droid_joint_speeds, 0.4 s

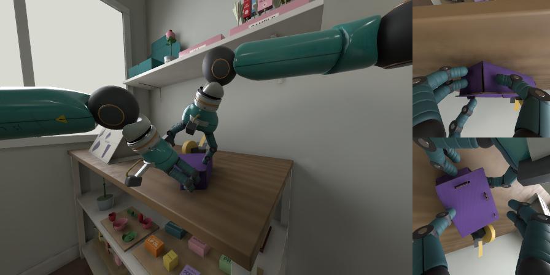R joints 113 52 -79 105 68 -63 10, 583 2 96, 46 30 -84, 14 91 40, 94, tips 0 -56 146, 12 56 147, -12 56 147. L joints 82 52 -58 115 -131 62 123, 547 13 25, 47 -45 -76, 74 67 6, 44, tips 0 32 130, 12 -30 130, -12 -30 130. Torso joints 388. Base. Camera 186 -9 176, 99 -10 -10, -10 -99 0

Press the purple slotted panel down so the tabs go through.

[0.06, 0.03, 0.04, 0.02, 0.08, -0.05, -0.03, 0.24, 0.000, -0.002, 0.001, 0.000, 0.000, 0.000, 0.000, 0.000, 0.000, -0.04, 0.10, 0.04, 0.17, 0.00, 0.05, 0.06, 0.63, 0.000, 0.008, 0.004, 0.000, -0.008, 0.005, 0.000, -0.007, 0.005, 0.000, 0.000, 0.000, 0.000]
